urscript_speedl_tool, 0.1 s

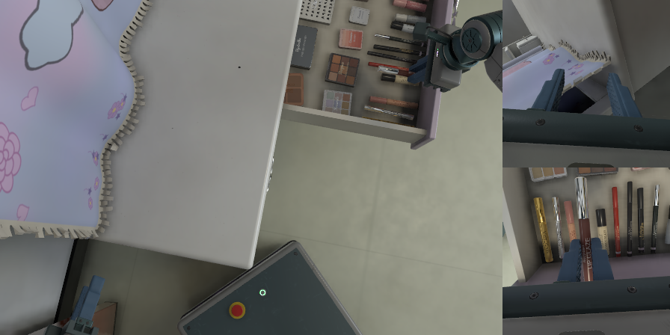R 339 909 341, -24 97 5, 20 0 98, 12. L -272 809 -81, 13 49 86, -52 77 -36, 50. Camera 1657, 0 99 16, 100 0 0

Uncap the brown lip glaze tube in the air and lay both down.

speedl(in_tool([0.000, 0.000, 0.000, 0.00, 0.00, 0.00]), a=5) # right
rq_move(255) # right
speedl(in_tool([0.000, 0.000, 0.000, 0.00, 0.00, 0.00]), a=5) # left
rq_move(139) # left
